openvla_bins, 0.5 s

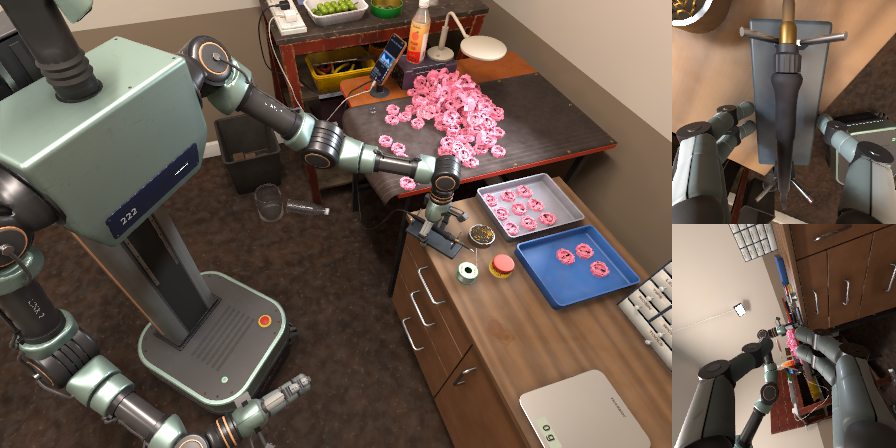R -71 334 820, 83 -41 38, -18 44 88, 24, tips 0 -21 146, 12 20 147, -12 20 147. L 282 24 1150, 4 64 77, -66 60 -46, 68, tips 0 46 145, 12 -40 147, -12 -40 146. Camera 1605, -1 -62 -79

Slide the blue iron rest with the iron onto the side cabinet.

128 128 128 128 128 128 49 128 128 128 128 128 128 128 128 128 128 128 127 128 128 128 174 128 133 128 128 121 128 128 120 128
